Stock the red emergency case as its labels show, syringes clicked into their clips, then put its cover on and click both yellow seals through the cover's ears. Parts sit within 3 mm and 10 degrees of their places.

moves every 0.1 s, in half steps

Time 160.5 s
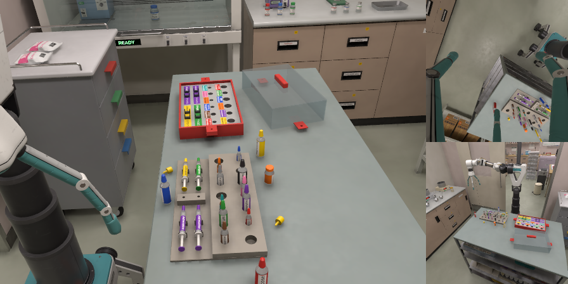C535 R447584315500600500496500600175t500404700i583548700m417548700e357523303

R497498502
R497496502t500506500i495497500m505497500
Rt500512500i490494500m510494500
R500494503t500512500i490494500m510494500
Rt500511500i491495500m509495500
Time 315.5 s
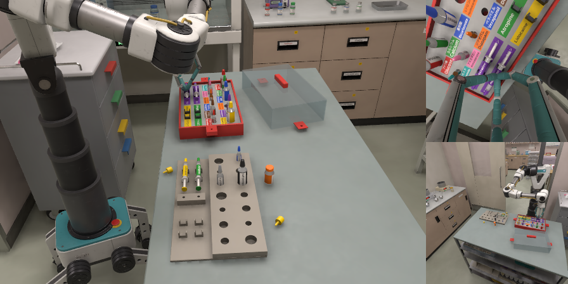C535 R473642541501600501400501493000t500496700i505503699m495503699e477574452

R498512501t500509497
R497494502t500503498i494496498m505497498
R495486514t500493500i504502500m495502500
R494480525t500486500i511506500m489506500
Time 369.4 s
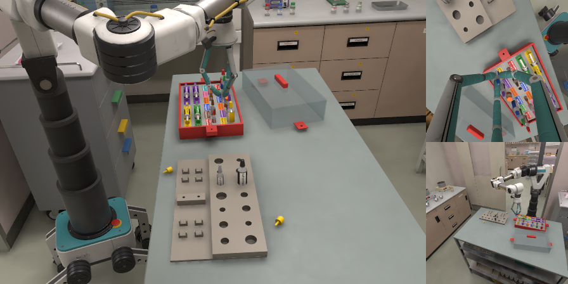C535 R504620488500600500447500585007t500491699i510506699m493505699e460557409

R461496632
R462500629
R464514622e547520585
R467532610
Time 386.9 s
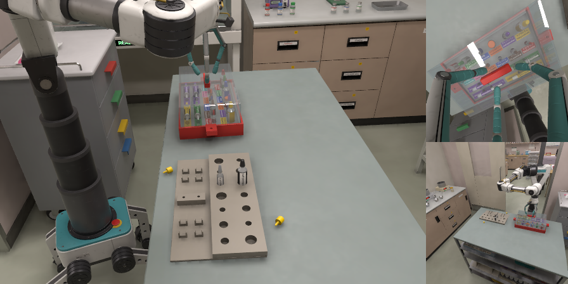C535 R492620522499600500417499444067t500465699i545527699m472517699e477556436

R497482502i509505500
Ri503501500
Ri499499500
Ri497498500m499501500
Ri496498500
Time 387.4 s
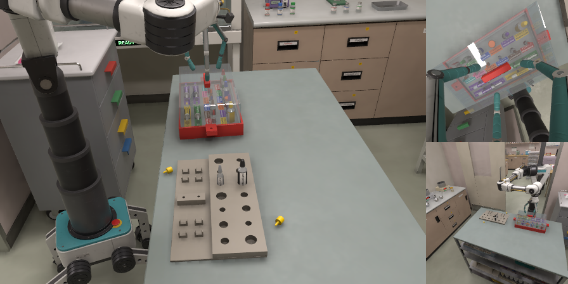C535 R492618522499600500417499444089t500454699i553531699m461523699e477556436

Ri496498500
Ri496498500
R496498498t500503500m502498500
R491498479500500497500t500508500i494496500m507496500
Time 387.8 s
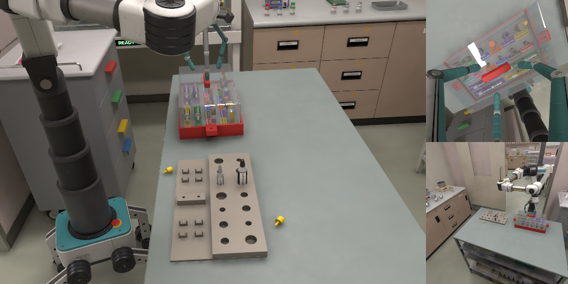C535 R492618522499600500417499444085t500454699i548528699m461523699e477556436

R483498455502500496500t500512500i490494500m510494500
R472498423503500495500t500512500i490494500m510494500
R463498397505500493500t500512500i490494500m510494500
R457498381505500493500t500511500i490494500m510494500
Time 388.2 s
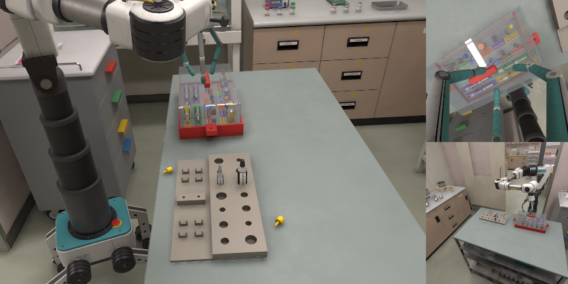C535 R489618511502600502417502444057t500470699i537521699m472516699e471555423

R457498376505500491500t500510500i490494500m510494500
R457498376504498492500t500504500i490494500m504498500
R455498378504498492500t500503500i490494500m503498500
R455498378505498493500i490494500
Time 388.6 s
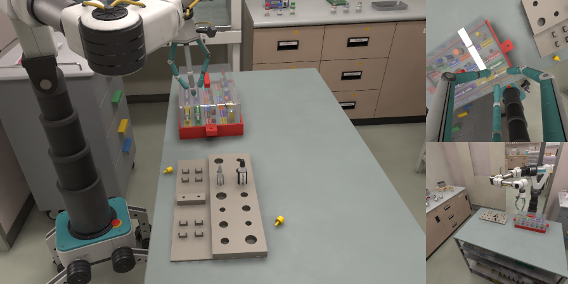C535 R482618490507600505418509444035t500478699i524514699m481511699e454551401

R455498378505500493500t500510497i491495497m513493496
R455498378505500493500t500500501i499500500m501500500
R455498378504500492500t500501500i497498500m502499500
R457498376504500492500t500495502i501500502m494503502e318426424
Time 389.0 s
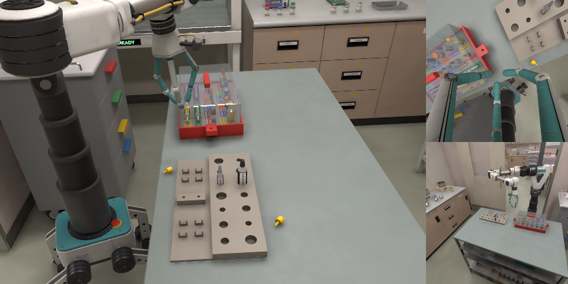C535 R475619468511599509418514444025t500482699i518511699m485509699e428541383

R456502379504500492500e319430444
R459520390505500493500e335440464
R466544408505498493500e364452479
R476574437
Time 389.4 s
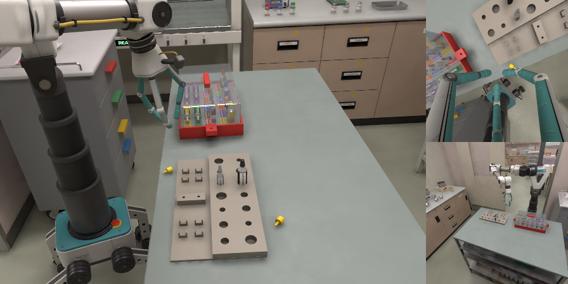C535 R468622449516598512419520444027t500480700i518510700m483510699e401530376

R488592469
R495604491
R498604501
R498592501
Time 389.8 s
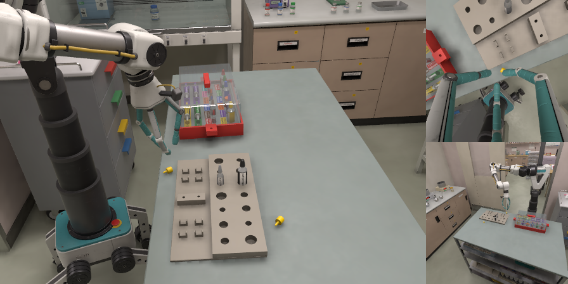C535 R467639445517598512420521444028t500480700i518510700m483510699e401530376

R497572502
R497544502
hold
hold
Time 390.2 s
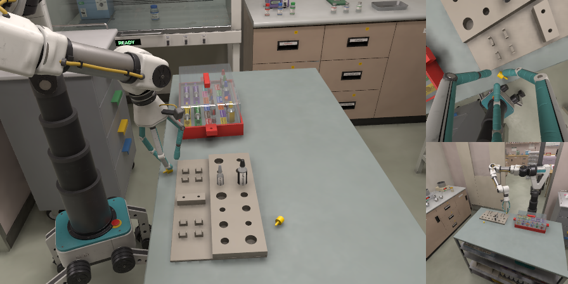C535 R467649445516598512420520444028t500480700i518510700m483510699e407533376

hold
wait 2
R500498503
R501498504
hold
